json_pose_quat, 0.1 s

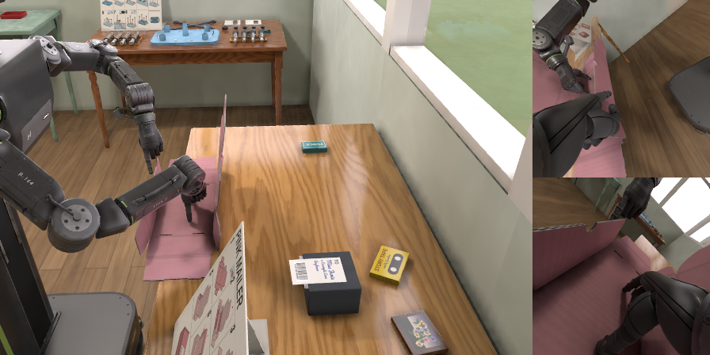R 485 -13 792, 0 1 -100, -4 100 1, 58, tips 14 -9 103, 13 85 105, 5 37 62, -9 34 55, -18 33 50. L 341 199 833, 0 19 -98, -31 93 18, 0, tips 22 -70 73, 23 -121 81, 5 -34 54, -8 -32 49, -20 -31 46. Base. Camera 664 -1099 1567, 3 85 -53, 100 -4 -1
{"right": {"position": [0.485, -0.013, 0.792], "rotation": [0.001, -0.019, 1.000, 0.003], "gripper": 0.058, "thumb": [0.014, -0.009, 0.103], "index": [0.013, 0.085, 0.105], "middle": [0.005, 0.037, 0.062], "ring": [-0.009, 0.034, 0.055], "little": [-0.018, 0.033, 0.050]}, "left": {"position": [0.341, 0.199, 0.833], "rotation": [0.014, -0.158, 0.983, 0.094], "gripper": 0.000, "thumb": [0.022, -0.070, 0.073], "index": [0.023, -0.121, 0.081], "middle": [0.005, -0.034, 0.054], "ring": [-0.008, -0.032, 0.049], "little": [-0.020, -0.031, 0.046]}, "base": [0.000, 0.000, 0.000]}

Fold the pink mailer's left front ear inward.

{"right": {"position": [0.485, -0.015, 0.783], "rotation": [0.000, -0.017, 1.000, 0.001], "gripper": 0.043, "thumb": [0.013, -0.006, 0.103], "index": [0.012, 0.076, 0.107], "little": [-0.018, 0.033, 0.051]}, "left": {"position": [0.342, 0.252, 0.828], "rotation": [0.028, -0.126, 0.983, 0.128], "thumb": [0.023, -0.070, 0.073], "index": [0.023, -0.121, 0.082], "ring": [-0.008, -0.031, 0.050]}}
